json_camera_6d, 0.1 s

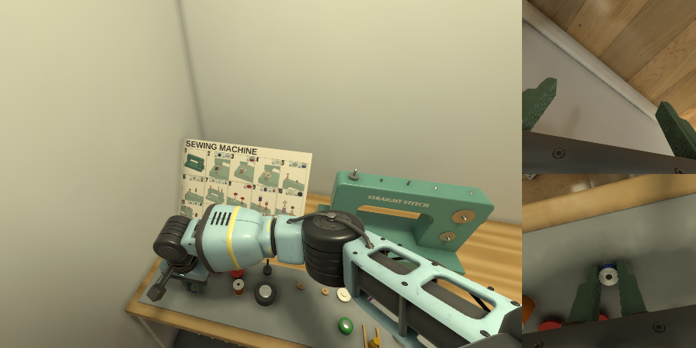R -175 297 597, 0 79 61, -98 -13 16, 19. L -335 940 460, -12 79 60, 26 61 -75, 110. Base. Head -15 38. Camera 1397, 0 -79 -61
{"right": {"position": [-0.175, 0.297, 0.597], "rotation": [-0.209, 0.599, -0.773, -0.978, -0.130, 0.163], "gripper": 0.019}, "left": {"position": [-0.335, 0.940, 0.460], "rotation": [0.959, -0.065, 0.276, 0.257, 0.611, -0.748], "gripper": 0.110}, "base": [0.000, 0.000, 0.000], "head": [-0.267, 0.656]}

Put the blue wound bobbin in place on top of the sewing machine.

{"right": {"position": [-0.149, 0.274, 0.591], "rotation": [-0.211, 0.599, -0.773, -0.978, -0.131, 0.165], "gripper": 0.015}, "left": {"position": [-0.335, 0.940, 0.460], "rotation": [0.959, -0.065, 0.276, 0.257, 0.611, -0.749], "gripper": 0.110}, "base": [0.000, 0.000, 0.000], "head": [-0.267, 0.656]}
